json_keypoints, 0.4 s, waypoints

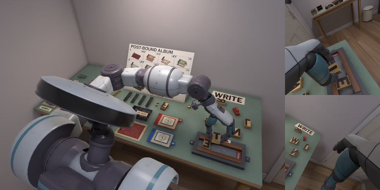R 604 -559 300, 0 0 -100, 100 0 0, 119, tips 21 -14 152, 30 130 154, 6 130 155. L 571 -287 80, -16 -2 -99, -14 99 0, 30, tips 21 -31 153, 30 -81 154, 6 -81 154. Camera -74 -317 817, 65 42 -64, 50 -86 -6
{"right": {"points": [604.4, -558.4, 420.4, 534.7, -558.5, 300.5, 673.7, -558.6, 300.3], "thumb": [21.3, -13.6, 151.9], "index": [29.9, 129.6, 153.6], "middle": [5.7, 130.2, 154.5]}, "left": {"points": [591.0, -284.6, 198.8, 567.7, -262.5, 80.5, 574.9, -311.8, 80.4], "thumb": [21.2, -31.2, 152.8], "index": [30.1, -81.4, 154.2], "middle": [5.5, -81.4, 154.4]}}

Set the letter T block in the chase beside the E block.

{"right": {"points": [604.6, -558.1, 420.5, 535.1, -558.0, 300.5, 674.1, -558.1, 300.4], "thumb": [21.2, -13.5, 151.9]}, "left": {"points": [580.0, -306.2, 179.2, 555.3, -291.6, 61.4, 559.0, -326.3, 61.5], "thumb": [22.5, -48.2, 148.7], "index": [29.9, -70.8, 151.3], "middle": [5.8, -74.8, 152.3]}}
